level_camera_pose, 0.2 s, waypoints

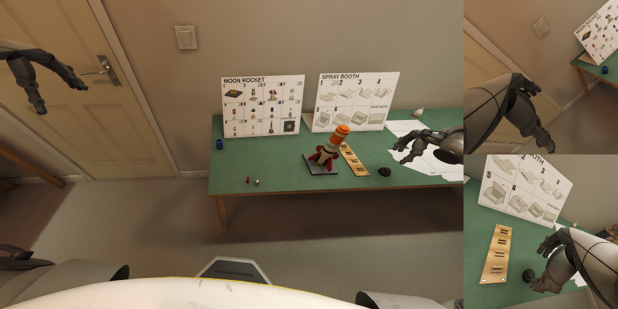R 659 456 393, 0 100 -1, 45 1 89, 56, tips 13 15 134, 26 87 136, 7 87 135, -11 44 71. L -442 208 380, 0 100 0, -9 0 -100, 104, tips 9 10 133, 25 -112 135, 7 -113 135, -11 -113 131. Base. Camera 591, 0 76 65, 100 0 0
R665614348500600499545501589056t500500500i500500500m500500500r500500500 L390552345500600500491500400104t500500500i500500500m500500500r500500500 B500500500

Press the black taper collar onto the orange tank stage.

R672625347500600500561500579056
